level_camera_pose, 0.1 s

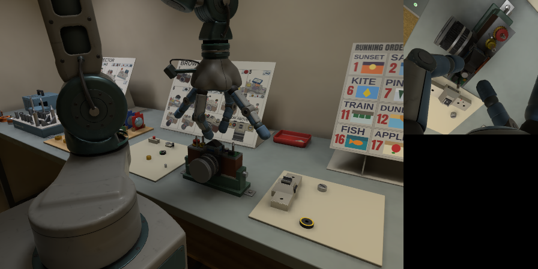R 28 199 569, 0 100 0, 65 0 76, 31, tips 0 -25 158, 124 0 138, 0 25 158, -123 0 139. Base. Camera 350, -1 35 94, 100 3 0
R507550392500600500565500576031t500500500i500500500m500500500r500500500 B500500500

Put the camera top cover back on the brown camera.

R515545390500600500585500553056t500486500m500514500r499500500
